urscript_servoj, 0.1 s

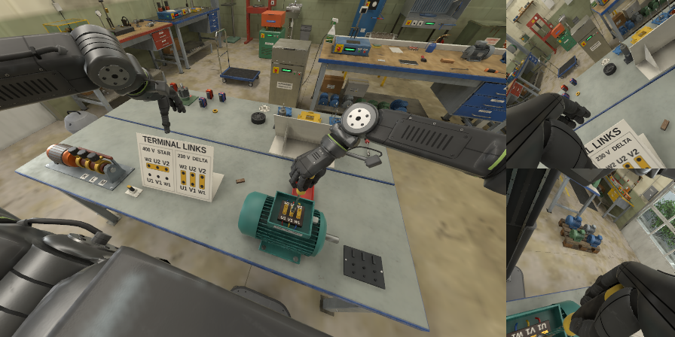R joints 97 31 -100 97 131 -68 -74, 424 -20 413, 0 1 -100, -64 77 1, 19, tips 17 23 104, 19 52 105, 4 57 105, -11 47 100, -23 50 92. L joints 8 109 4 124 84 -64 53, 444 370 527, 0 0 -100, -98 -21 0, 81, tips 13 10 103, 18 -89 104, 3 -90 105, -11 -90 102, -24 -88 86. Torso joints 935. Base. Camera 127 27 801, 61 21 -77, 33 -94 0
servoj([1.6924, 0.5323, -1.7485, 1.6934, 2.2899, -1.1945, -1.2854]) # right
rq_move(195) # right
set_thumb([0.017, 0.023, 0.104]) # right
set_index([0.019, 0.052, 0.105]) # right
set_middle([0.004, 0.057, 0.105]) # right
set_ring([-0.011, 0.047, 0.100]) # right
set_little([-0.023, 0.050, 0.092]) # right
servoj([0.1358, 1.9060, 0.0653, 2.1722, 1.4608, -1.1155, 0.9189]) # left
rq_move(0) # left
set_thumb([0.013, 0.010, 0.103]) # left
set_index([0.018, -0.089, 0.104]) # left
set_middle([0.003, -0.090, 0.105]) # left
set_ring([-0.011, -0.090, 0.102]) # left
set_little([-0.024, -0.088, 0.086]) # left
set_torso([0.935])
set_base([0.000, 0.000, 0.0000])

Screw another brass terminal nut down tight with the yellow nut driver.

servoj([1.6738, 0.5313, -1.7563, 1.6903, 2.2785, -1.1855, -1.2934]) # right
rq_move(243) # right
set_thumb([0.016, 0.050, 0.094]) # right
set_index([0.017, 0.043, 0.102]) # right
set_middle([0.004, 0.042, 0.099]) # right
set_ring([-0.010, 0.044, 0.099]) # right
servoj([0.1358, 1.9065, 0.0658, 2.1734, 1.4607, -1.1159, 0.9202]) # left
set_base([0.000, 0.000, 0.0001])
